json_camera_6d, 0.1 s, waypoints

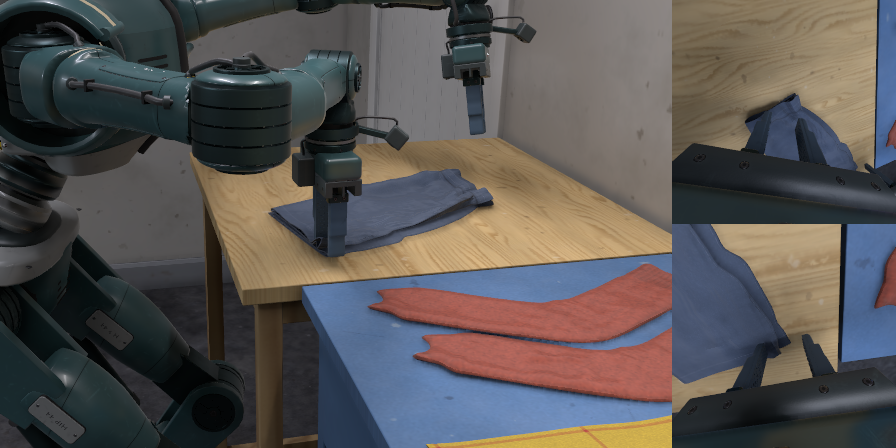R -9 19 1092, -1 94 34, 31 33 -89, 50. L 217 -150 1309, 11 99 12, -23 14 -96, 34. Base. Camera 1212, 2 -94 -34
{"right": {"position": [-0.009, 0.019, 1.092], "rotation": [0.951, -0.093, 0.295, 0.309, 0.326, -0.893], "gripper": 0.050}, "left": {"position": [0.217, -0.150, 1.309], "rotation": [0.967, -0.075, -0.244, -0.231, 0.143, -0.962], "gripper": 0.034}, "base": [0.000, 0.000, 0.000]}

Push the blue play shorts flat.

{"right": {"position": [-0.006, 0.013, 1.088], "rotation": [0.951, -0.094, 0.295, 0.310, 0.324, -0.894], "gripper": 0.050}, "left": {"position": [0.218, -0.150, 1.309], "rotation": [0.969, -0.073, -0.237, -0.225, 0.143, -0.964], "gripper": 0.034}, "base": [0.000, 0.000, 0.000]}
